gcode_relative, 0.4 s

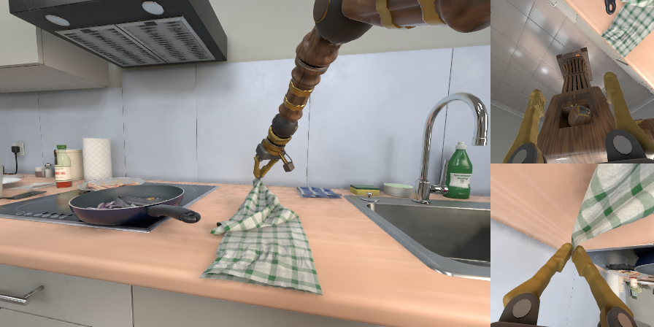R 640 -560 1002, 63 -17 -76, 24 97 -1, 2. L 361 -48 1242, 0 1 -100, 0 -100 -1, 100. Camera 157 -61 1098, 74 -66 -9, -67 -75 1

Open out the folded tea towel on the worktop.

T1 G91 G1 X26.9 Y-21.4 Z-38.1 A0.2 B-1.3 C-1.6 S5.7
